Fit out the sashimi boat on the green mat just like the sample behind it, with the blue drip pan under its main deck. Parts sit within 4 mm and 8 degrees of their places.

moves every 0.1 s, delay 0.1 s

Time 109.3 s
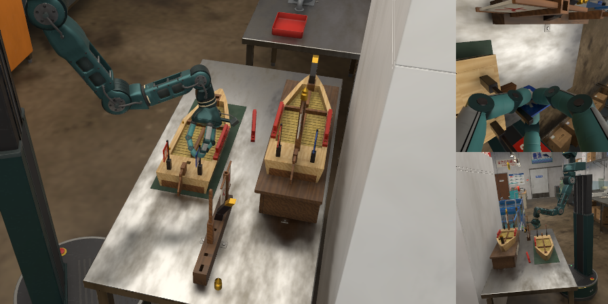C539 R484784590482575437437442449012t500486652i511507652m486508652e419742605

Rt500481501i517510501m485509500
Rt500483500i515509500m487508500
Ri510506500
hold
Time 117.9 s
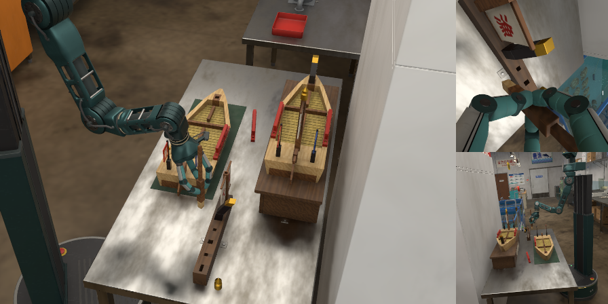C539 R487779550542581458517448416008t500494649i505503650m478513652e410745584

R483485556501527501500
R484487557502527501500
R486491557502526501500
R491497558502526501500
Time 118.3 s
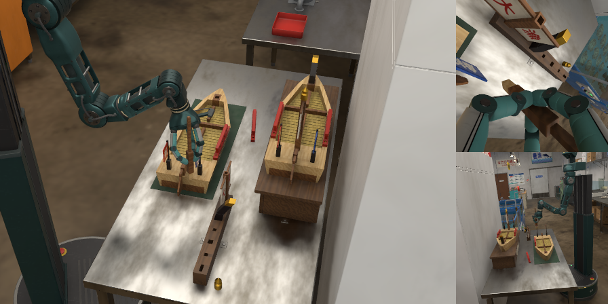C539 R478773577519582446481449416008t500494649i505503650m478513652e405748597

R496503559502526501500
R500512557502527501500
R503521551501526501500
R504527538500523501500
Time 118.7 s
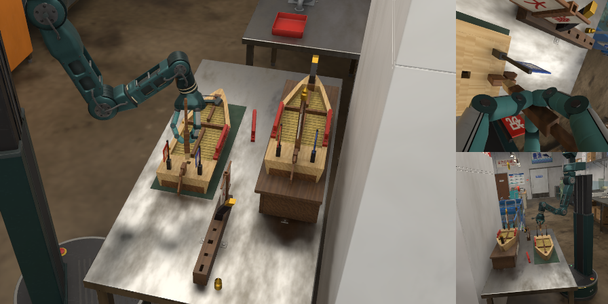C539 R476776598499583444454450427008t500494649i505503650m478513652e409747603

R503529525498520501500
R501525514498516501500
R500518507498511501500
R500509503499505500500
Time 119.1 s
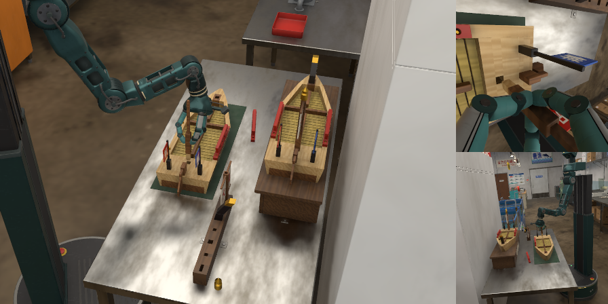C539 R477788608481580443437446445008t500494649i505503650m478513652e415744609

hold
hold
hold
R499504499500501500500
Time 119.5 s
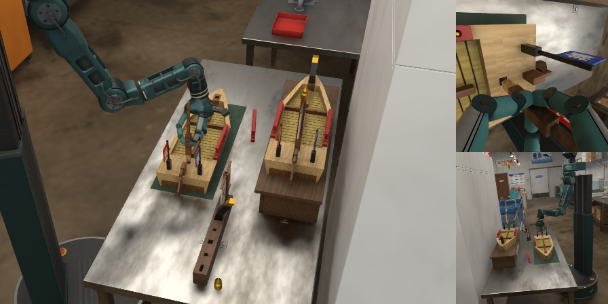C539 R477788609481580443436446445008t500494649i505503650m478513652e415744609

R499508499500501499500
R499509499
R499508500
R500509500
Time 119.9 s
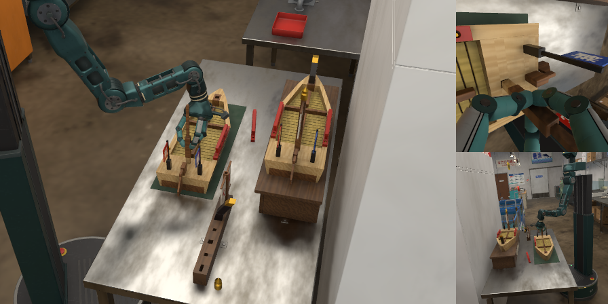C539 R476792608481580444435447446008t500494649i505503650m478513652e414744609

R500512500
R500514500
R500515500
R500510500
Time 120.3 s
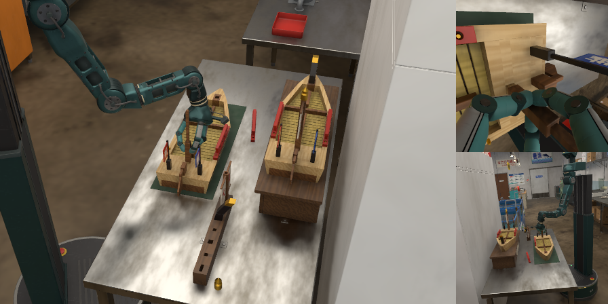C539 R476797608481580443435447446008t500494649i505503650m478513652e414744609

hold
hold
hold
Rt500518488i474485479m530483482
Rt500506496i490494494m511494495
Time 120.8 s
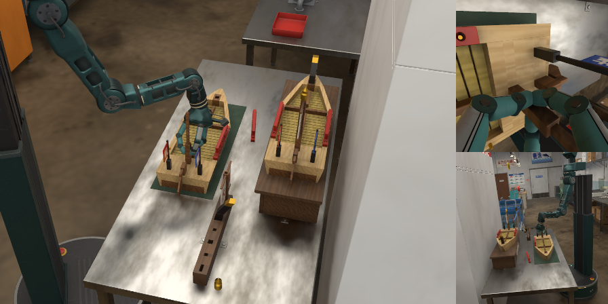C539 R476798608481580443435447446009t500494650i505503650m478513652e414744609

Rt500499500i501500500m500500501
Rt500499500m499500500
Rt500499500i501501500m499500500
Rt500498499i501501499m499500499
Rt500493500i506503500m496502499
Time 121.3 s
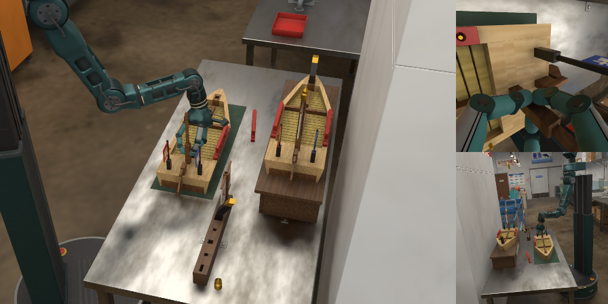C539 R476799608481580443435447446014t500491650i508504651m475514653e413744609

Rt500484501i515509501m490506499
Rt500478503i521512502m486508500
Rt500482502m490506500
Rt500489501m496502500
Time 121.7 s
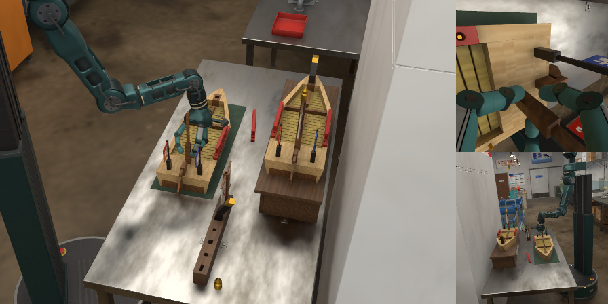C539 R476799608481580443435447446046t500473652i523513652m465520652e413744609

Rm501500500
R500499501m503498500
R501492505m504498500
R503485510m504498500
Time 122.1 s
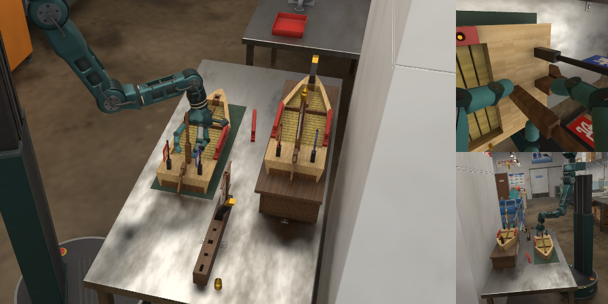C539 R476798609481580443435447446056t500466652i529517652m465520652e414744609

R506480514501501500500m504498500
R509478514504502500500m504498500
R519477508509503499500
R529476498515503498500
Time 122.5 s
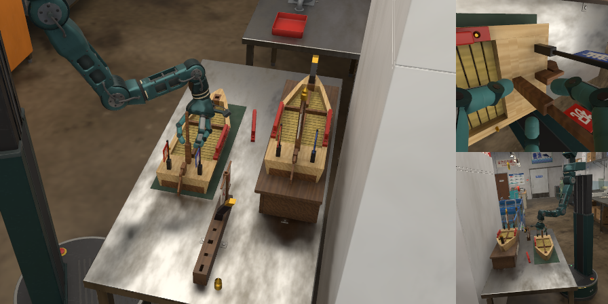C539 R479790614481583447434449445053t500466652i529517652m469518652e419742611

R535476481517502496500
R536479464516501495500
R533483452515500495500
R527487446514499494500
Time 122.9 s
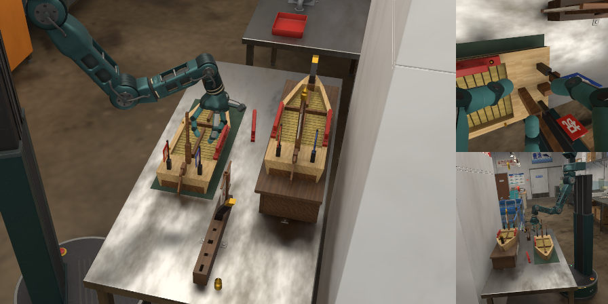C539 R494781605484594468430467437052t500466652i529517652m470517652e429737602

R520491444514498493500
R515493444513498493500
R511497447512498493500
R507502454510498494500
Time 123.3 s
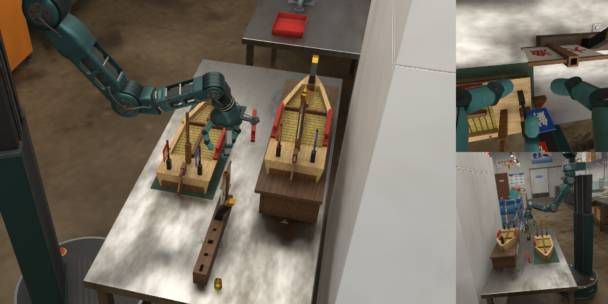C539 R503777582493599488430487430052t500466652i529517652m470517652e432734587

R503507466509498495500
R501509478507498496500
R499506489
R499502497
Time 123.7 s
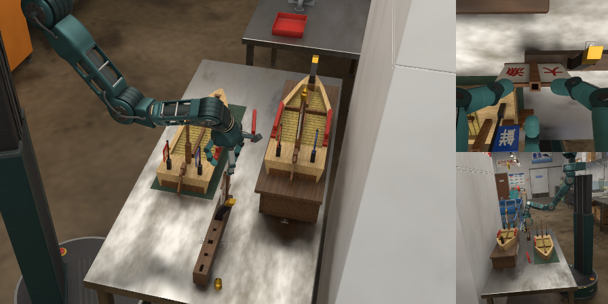C539 R505780569500600500432500427052t500466652i529517652m470517652e432733579

hold
hold
hold
R500507501t500501500i499500500m501499500
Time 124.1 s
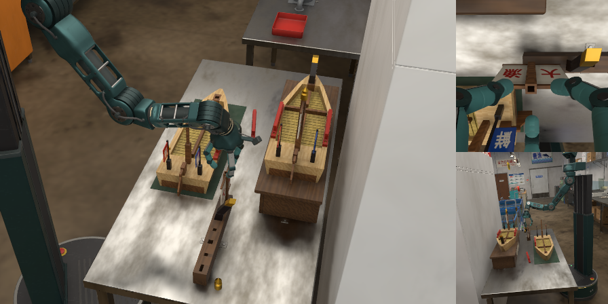C539 R505780569500600500432500427052t500466652i529517652m470517652e432733579

R501513502t500503499i496498499m504498499
R501515501t500501500i499500500m501499500
R500515500500499500500
R500515500
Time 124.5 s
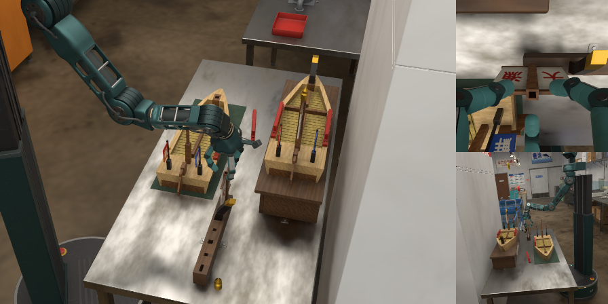C539 R505785570500600500432500427048t500468652i528516652m472516652e431733579

R500513500
R500507500
hold
R500500500
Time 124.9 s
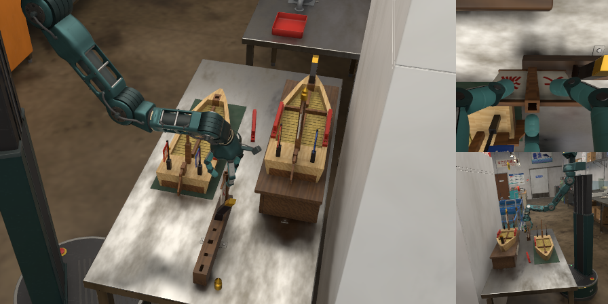C539 R505789570500600500432500426049t500467652i528516652m472516652e431733579

hold
Rt500502500i498499500m501499500
Rt500504500i496498500m503498500
Rt500504500
Rt500504500i496498500m503498500
Rt500504500i496498500m503498500
